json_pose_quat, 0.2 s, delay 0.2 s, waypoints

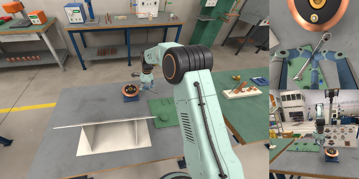R 581 14 967, -5 -1 -100, 64 -77 -2, 5, tips 0 -15 131, 4 6 131, -7 7 131. Base. Camera 49 195 1551, 67 -13 -73, -18 -98 0
{"arm": {"position": [0.581, 0.014, 0.967], "rotation": [0.002, -0.940, -0.340, 0.028], "gripper": 0.005, "thumb": [0.000, -0.015, 0.131], "index": [0.004, 0.006, 0.131], "middle": [-0.007, 0.007, 0.131]}, "base": [0.000, 0.000, 0.000]}

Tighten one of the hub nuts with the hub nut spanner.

{"arm": {"position": [0.600, -0.025, 0.932], "rotation": [-0.003, -0.995, -0.103, 0.006], "gripper": 0.000, "thumb": [0.000, -0.002, 0.122], "index": [-0.009, -0.005, 0.117], "middle": [0.007, -0.004, 0.118]}}
